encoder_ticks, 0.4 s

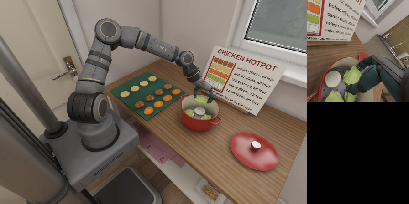R joints -38 49 -63 100 17 35 52, 516 -167 125, -1 1 -100, 31 -95 -1, 51, tips 13 7 105, 18 71 106, 4 70 105. Torso joints 572. Base. Camera -33 -431 625, 49 56 -67, 72 -69 -4
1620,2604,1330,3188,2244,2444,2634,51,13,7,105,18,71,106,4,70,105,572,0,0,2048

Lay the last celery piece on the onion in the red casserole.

1634,2626,1348,3180,2254,2428,2641,37,13,13,105,18,69,106,4,67,105,572,0,0,2048
